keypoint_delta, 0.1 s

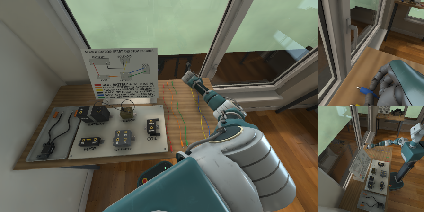R 284 643 626, -4 89 45, 100 0 10, 0, tips 19 35 106, 19 56 108, 6 44 65, -10 40 58, -21 40 52. Base. Head -29 57. Camera 645, 0 84 54, 100 0 0

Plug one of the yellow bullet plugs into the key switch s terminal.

R499491499505500501496500500t499505498i501495497m500500498r499501499l500500500 B500500500 E501500
